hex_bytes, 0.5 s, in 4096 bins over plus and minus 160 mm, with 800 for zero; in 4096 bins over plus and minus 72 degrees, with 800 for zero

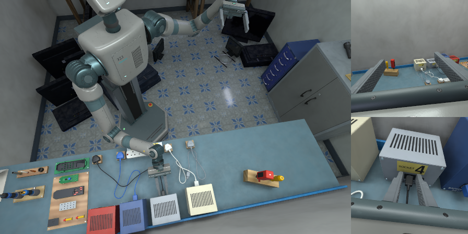R -43 1087 5, 16 56 -81, -98 0 -19, 34. L 334 601 808, -3 7 -100, -99 -11 2, 128. Base. Camera 1150, 3 91 42, 100 -3 0

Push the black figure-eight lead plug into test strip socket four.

8F77FE62F800800800BBE8008008008008008000007FC802800
